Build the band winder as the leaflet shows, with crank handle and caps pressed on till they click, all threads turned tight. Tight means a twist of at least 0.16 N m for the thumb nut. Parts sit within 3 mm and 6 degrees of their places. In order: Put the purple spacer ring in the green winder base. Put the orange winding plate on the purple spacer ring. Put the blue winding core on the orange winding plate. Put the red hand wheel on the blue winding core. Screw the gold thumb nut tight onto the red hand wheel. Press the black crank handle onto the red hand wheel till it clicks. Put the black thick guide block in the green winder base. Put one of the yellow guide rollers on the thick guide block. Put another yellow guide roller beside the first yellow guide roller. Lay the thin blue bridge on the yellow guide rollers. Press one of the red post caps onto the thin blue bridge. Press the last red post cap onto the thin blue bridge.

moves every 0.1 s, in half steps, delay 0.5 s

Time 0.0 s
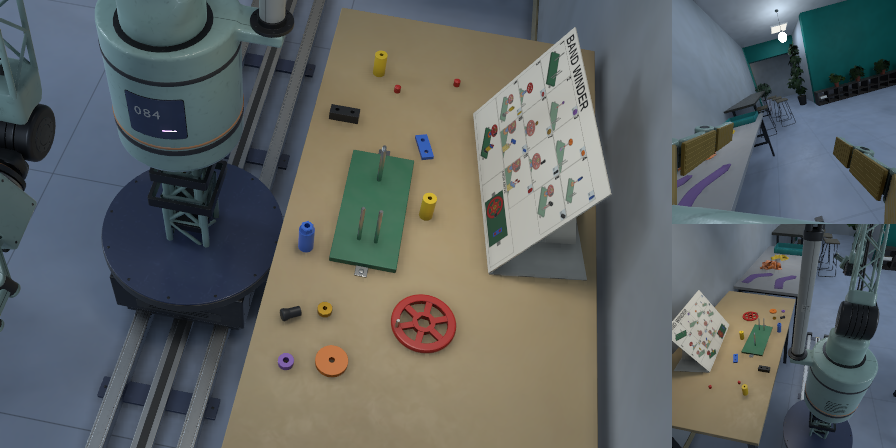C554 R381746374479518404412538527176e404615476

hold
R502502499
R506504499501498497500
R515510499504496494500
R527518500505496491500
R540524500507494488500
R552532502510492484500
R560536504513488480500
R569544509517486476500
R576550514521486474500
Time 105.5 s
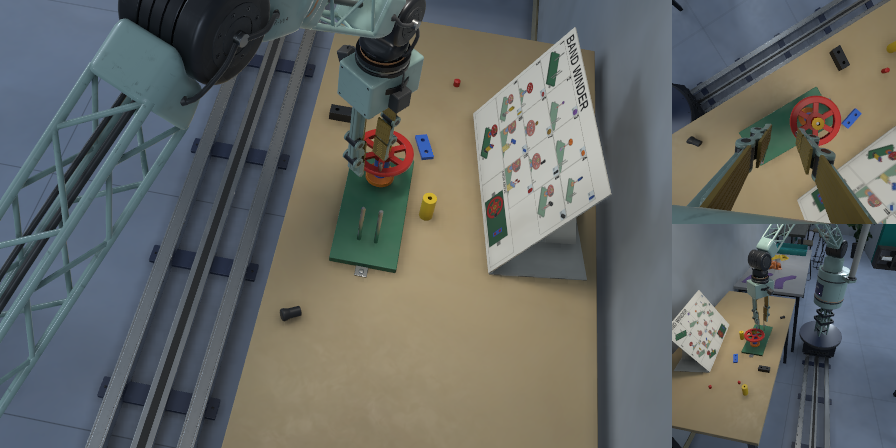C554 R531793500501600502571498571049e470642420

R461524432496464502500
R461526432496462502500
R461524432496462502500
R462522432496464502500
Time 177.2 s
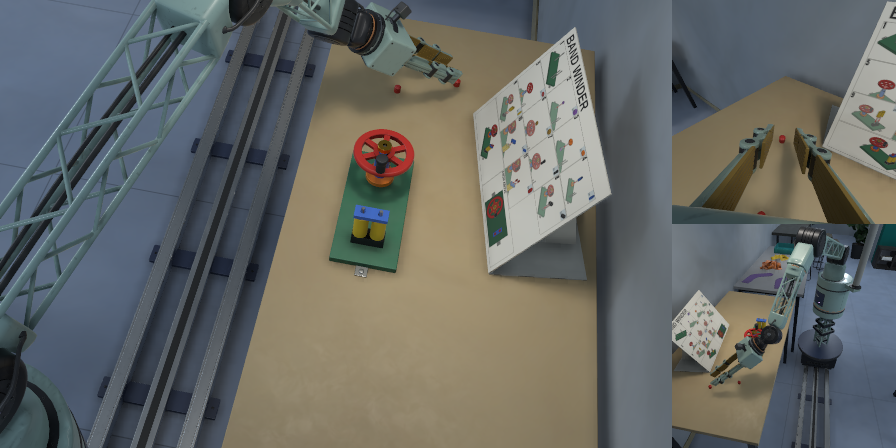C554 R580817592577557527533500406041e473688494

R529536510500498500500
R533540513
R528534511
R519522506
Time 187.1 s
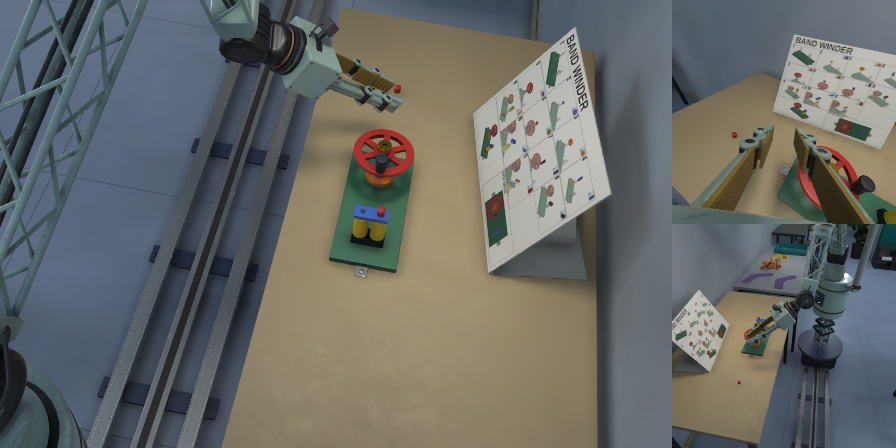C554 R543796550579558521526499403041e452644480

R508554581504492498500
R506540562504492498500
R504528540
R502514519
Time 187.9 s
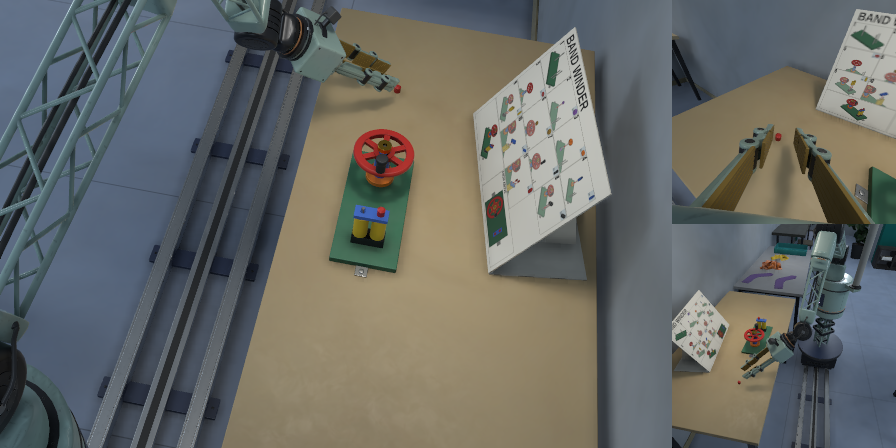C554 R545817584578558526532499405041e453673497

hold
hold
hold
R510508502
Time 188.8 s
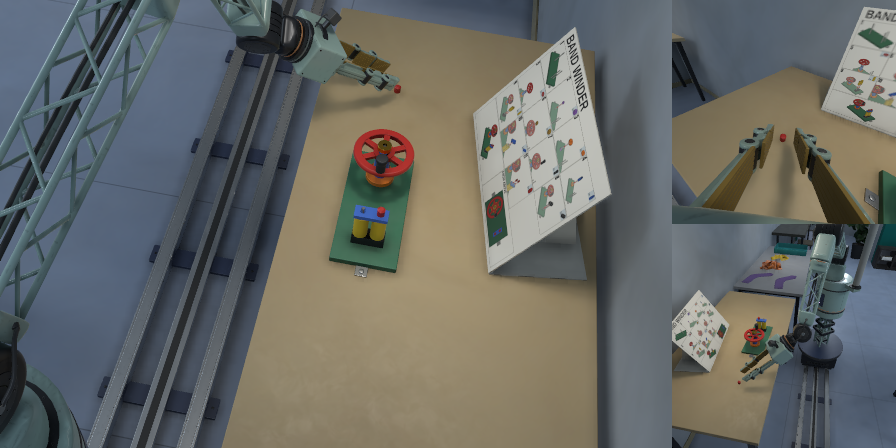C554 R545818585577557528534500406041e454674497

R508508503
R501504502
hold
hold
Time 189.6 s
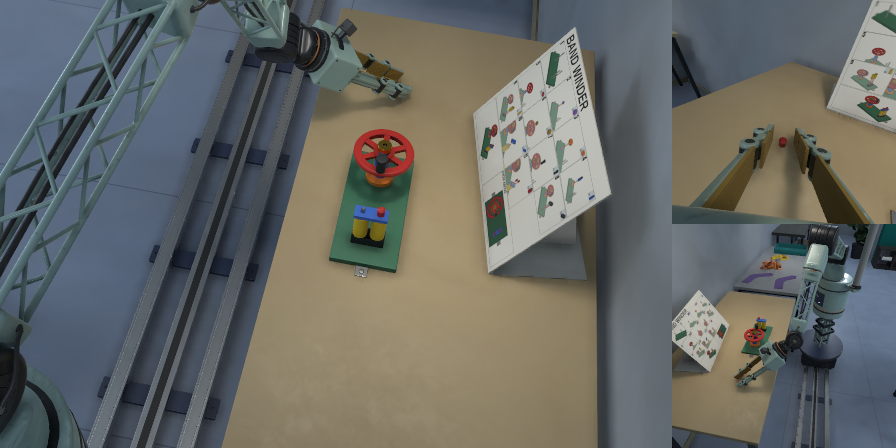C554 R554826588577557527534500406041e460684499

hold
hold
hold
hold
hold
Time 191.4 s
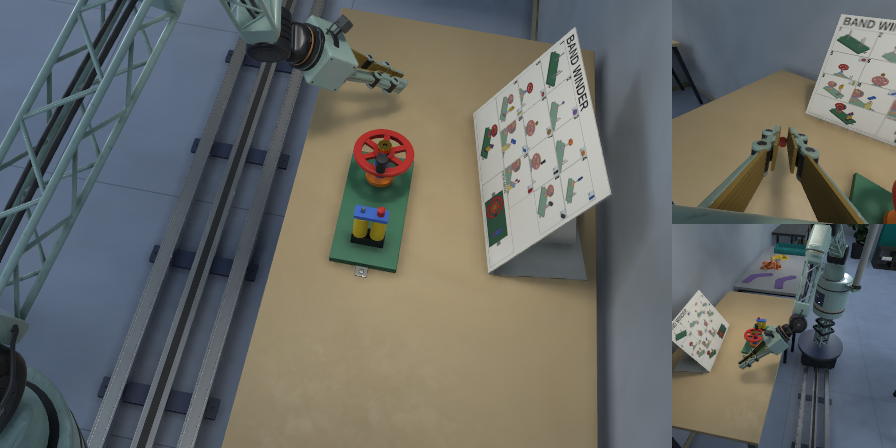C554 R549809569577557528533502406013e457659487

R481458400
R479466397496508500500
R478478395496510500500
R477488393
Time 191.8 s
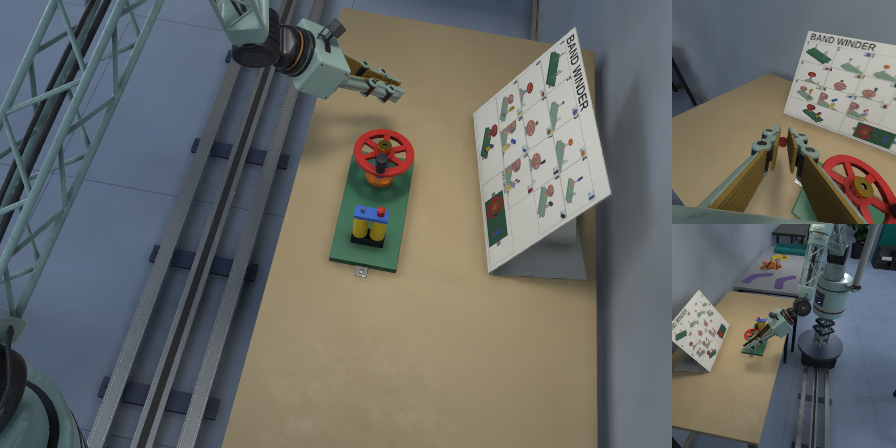C554 R545796550578557525530501404013e455642477

R479496392497508499500
R478502391498508501500
R476508391498510501500
R477514393
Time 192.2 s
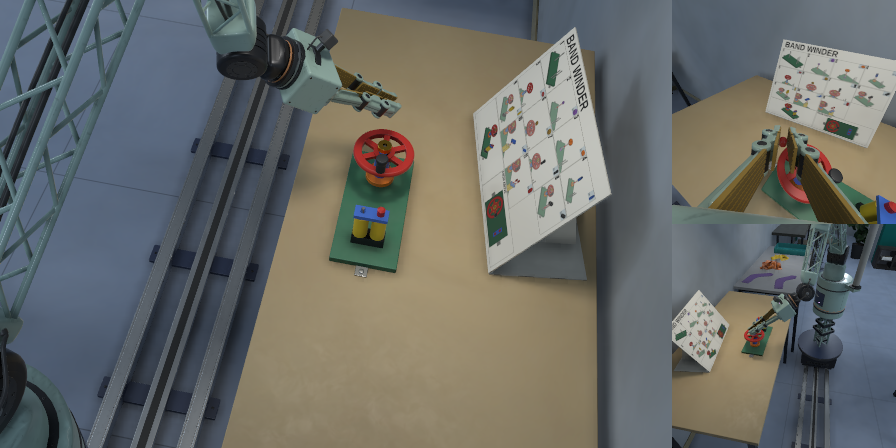C554 R541788532579557523527501404013e453632469

R481528400496508500500
R483538410497508499500
R486538434497508499500
R492532457
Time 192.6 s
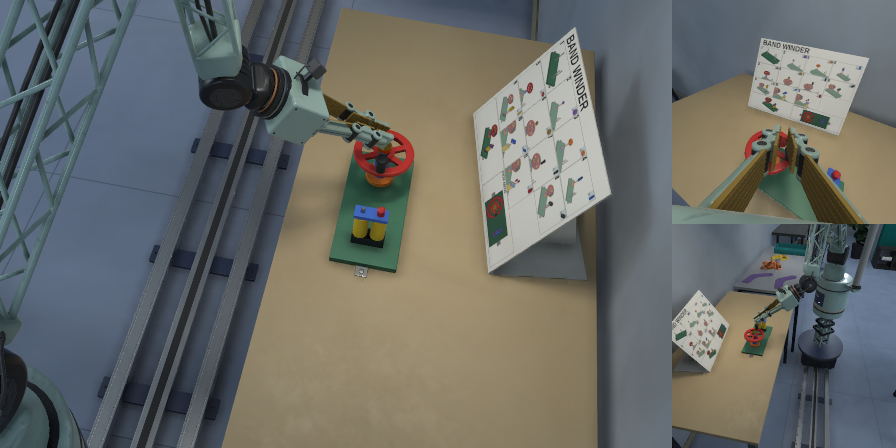C554 R536787506579558519523501403013e453624461

R497518479
hold
hold
hold
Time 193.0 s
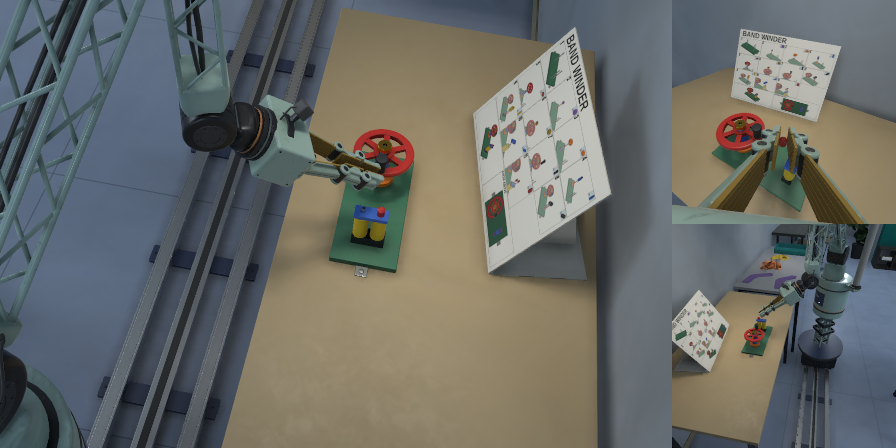C554 R531793486580557517519501402013e457627462

hold
hold
hold
R496508502
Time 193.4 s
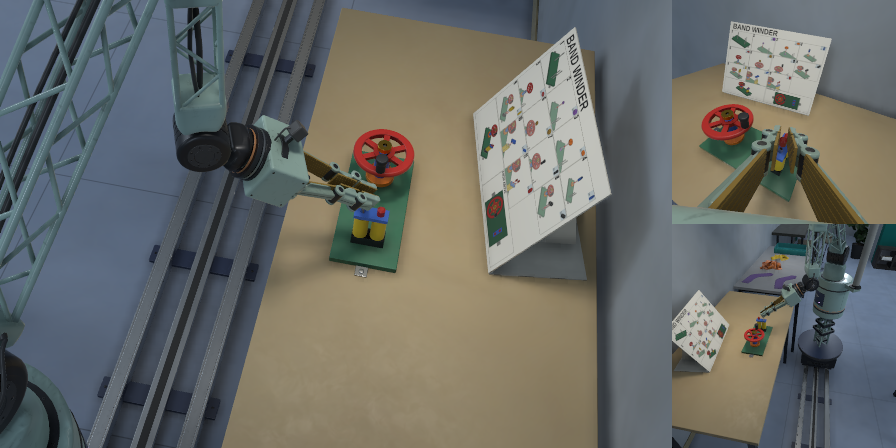C554 R531796483581557514517500402013e458629463

R495514503
R496518502
R497520499
R500518500
R500518500
R500516500
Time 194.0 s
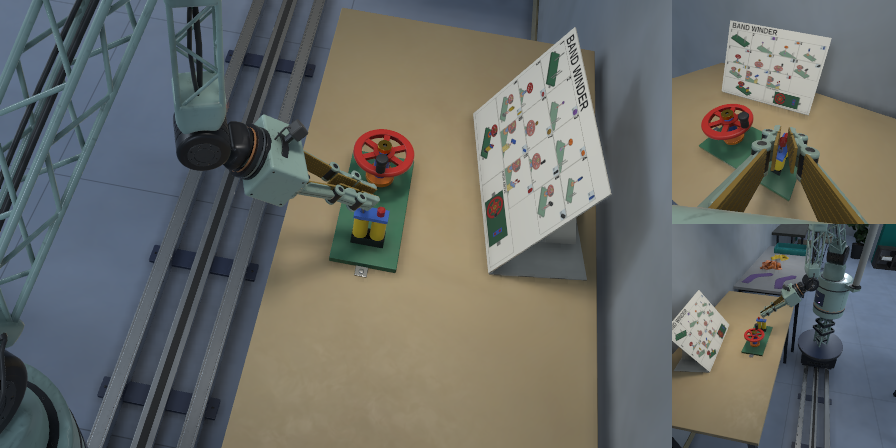C554 R530797483580558514517500402013e458631464

R500518500
R500524500
R500526500
R500524500
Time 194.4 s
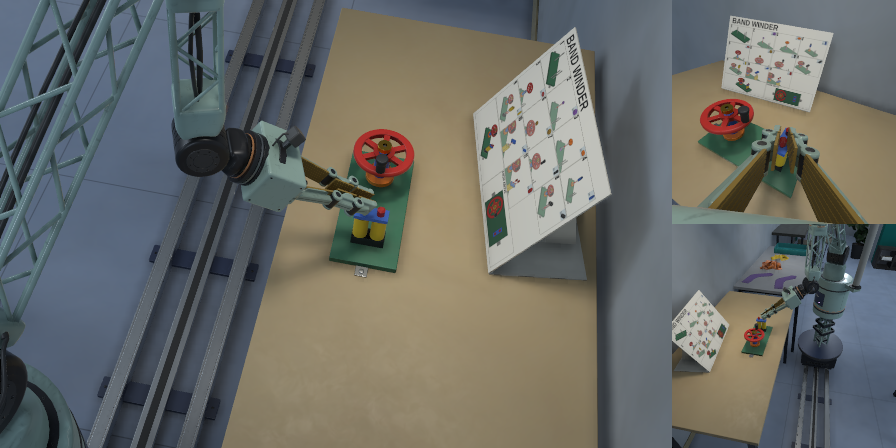C554 R530801483581557514517500402013e460634467

hold
hold
hold
hold
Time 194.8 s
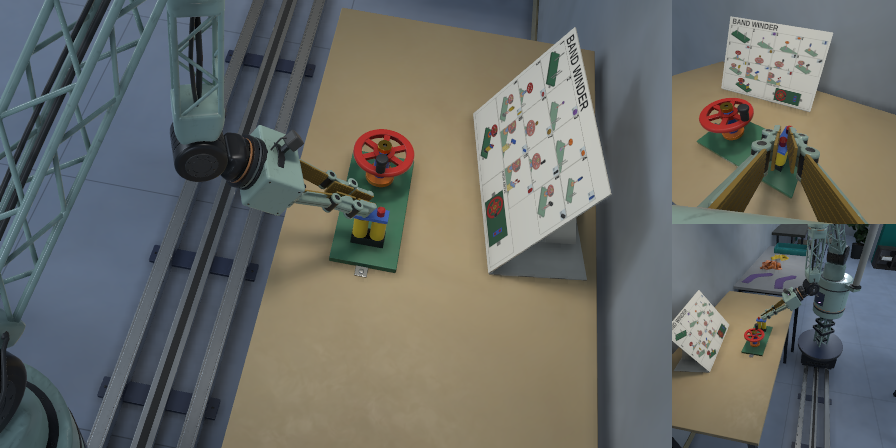C554 R530802483582556514517500401014e460637470

R500512500
R500506500
R500502500
R500498500
R500496500
hold
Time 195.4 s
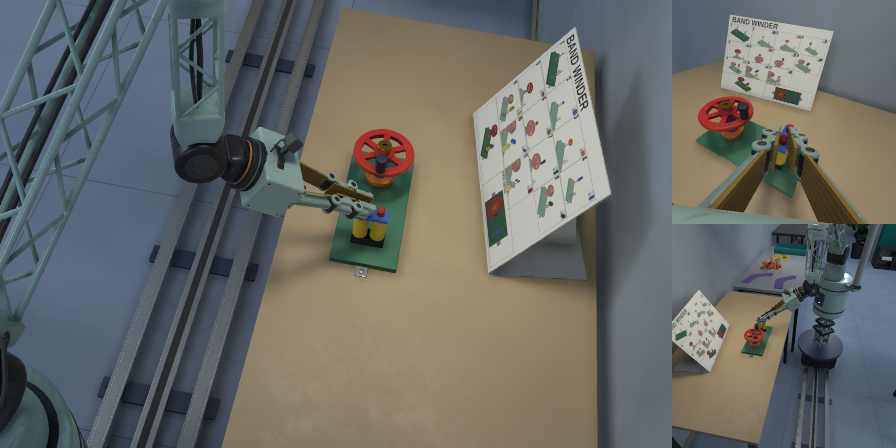C554 R530803483582556514517500401013e460637470

hold
R500496500500500500513
hold
hold
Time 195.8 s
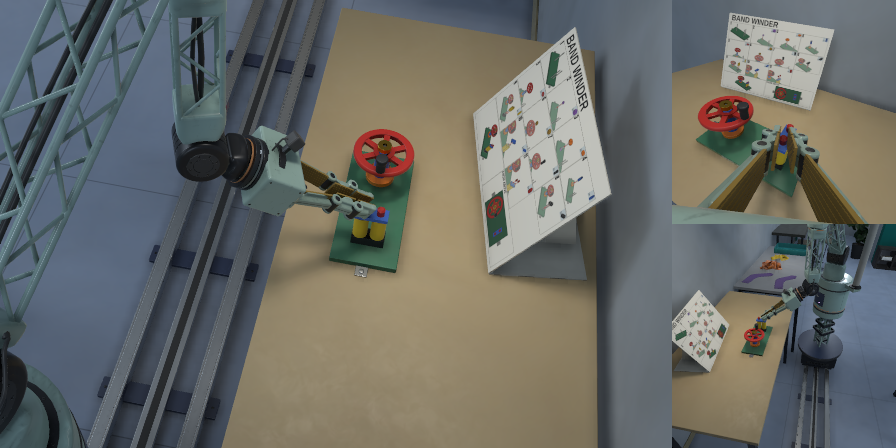C554 R530802483581557514517500402013e460636468

hold
hold
hold
hold
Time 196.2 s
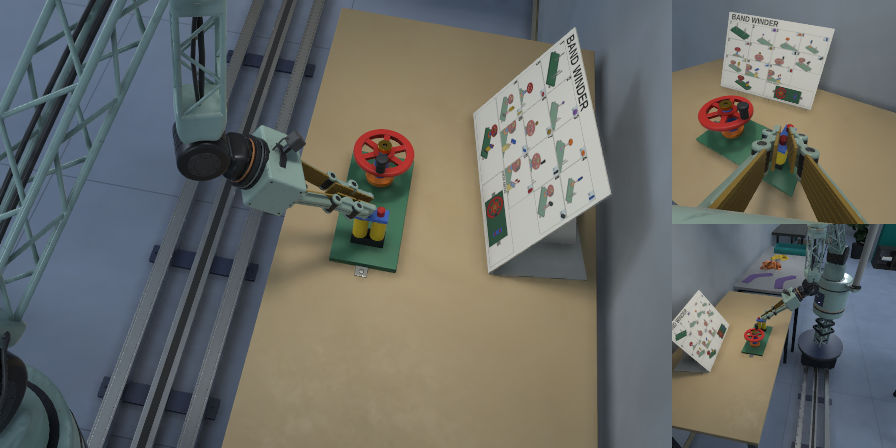C554 R530802483581558514517500401015e460636468

hold
R490490498500500500540
R481478498500500500540
R473466495500500500540
R469462495500500500540
R466458494500500500537
R463456493
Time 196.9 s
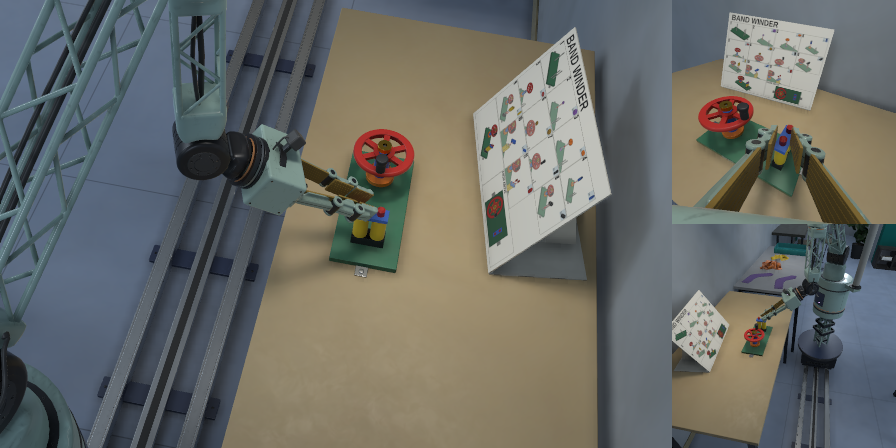C554 R529801483580558514517500402027e459635468

R464454495
R462452494
R456444492
R452438492
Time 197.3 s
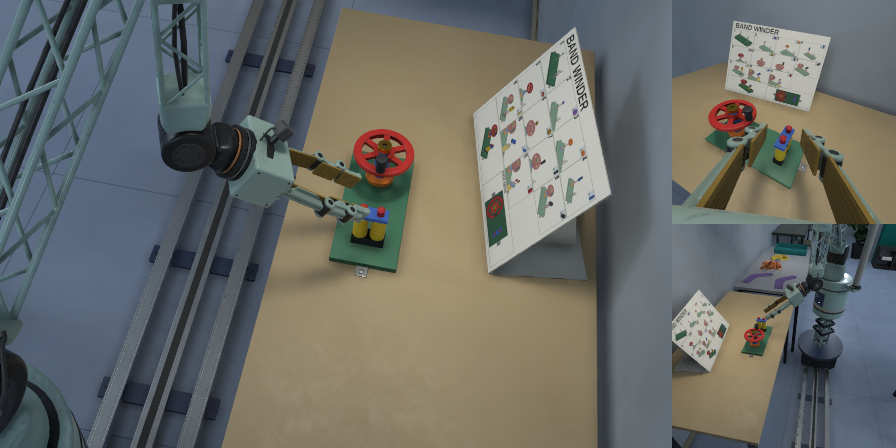C554 R523793482580557515518500402081e452627464

R459448493
R473468495
R491488500
R498496501
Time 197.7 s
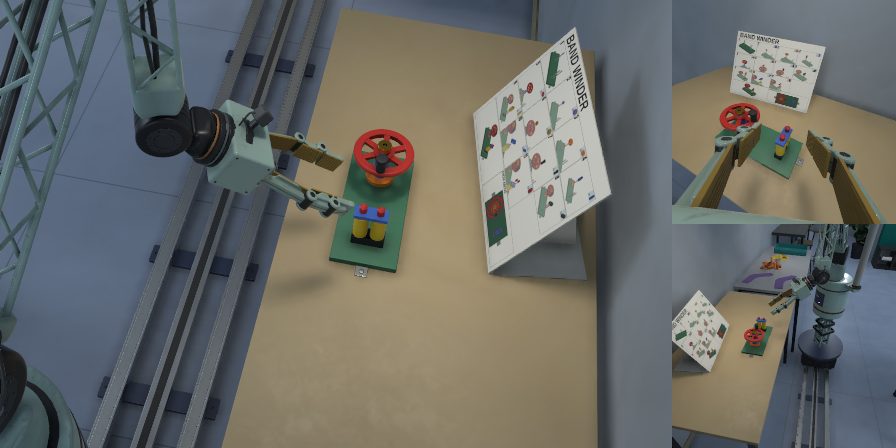C554 R514783480580558515518500402089e441616457

hold
R500500500
hold
hold
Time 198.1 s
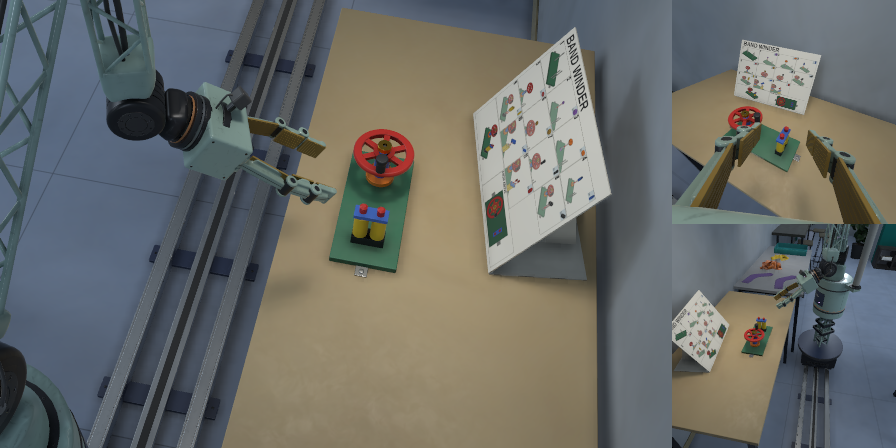C554 R508774479580558515518500402089e434609451

hold
hold
hold
hold
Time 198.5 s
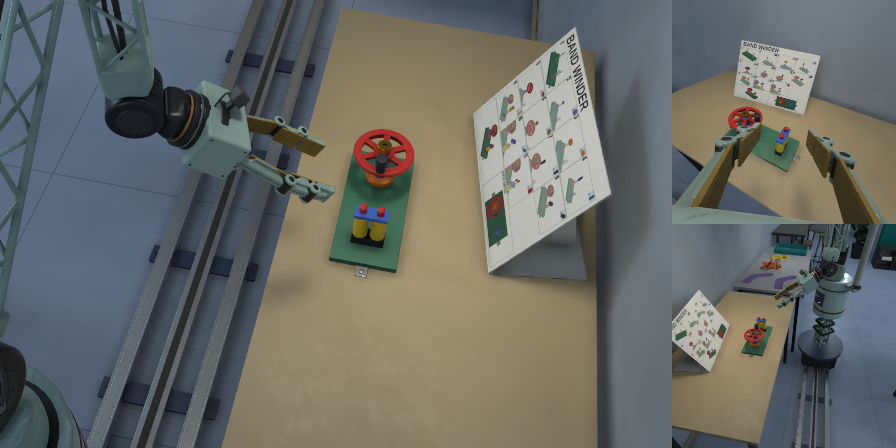C554 R508774479580558514517500402089e433609451

hold
hold
hold
hold
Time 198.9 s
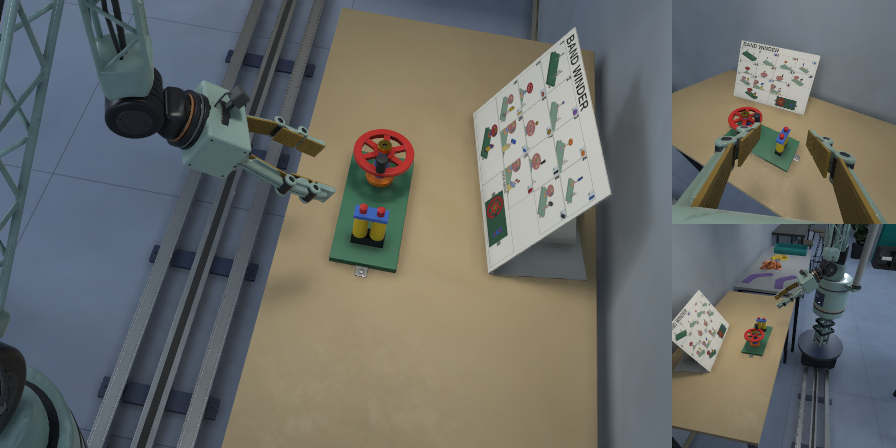C554 R508774479580558514517500402089e433609451

hold
hold
hold
hold
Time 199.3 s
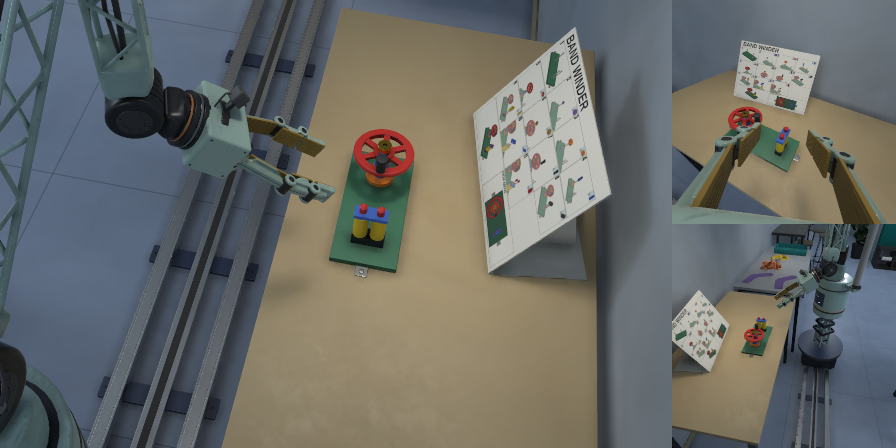C554 R508774479580558514517500402089e433609451

done
